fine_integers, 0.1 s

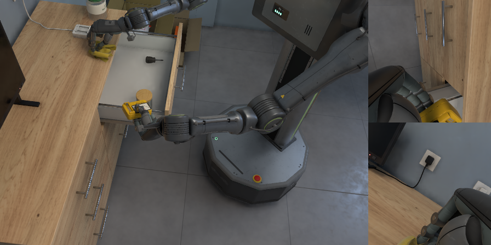R 607 -619 816, 42 -22 -88, 68 -57 46, 0, tips 17 44 149, 29 56 148, 8 59 150, -12 51 67, -26 50 60. L 707 -137 914, -19 -97 -14, -21 -10 97, 20, tips 18 -36 148, 25 -74 149, 5 -74 149, -15 -74 145, -32 -72 130. Camera 1109 498 1863, -43 -43 -80, -77 64 7
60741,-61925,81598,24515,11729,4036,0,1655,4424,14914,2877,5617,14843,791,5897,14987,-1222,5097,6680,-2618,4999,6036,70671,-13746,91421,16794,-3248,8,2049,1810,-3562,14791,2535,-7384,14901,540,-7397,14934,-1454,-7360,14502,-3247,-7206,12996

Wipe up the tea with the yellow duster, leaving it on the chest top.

60061,-59155,80343,24465,11702,4065,44,2386,9063,12545,2081,3757,13889,428,3683,13584,-1245,5130,6666,-2537,4919,6093,70701,-13734,91407,16781,-3251,2,546,1692,-6165,13891,2397,-5846,14396,585,-6698,14711,-1414,-6973,14386,-3120,-7060,12962
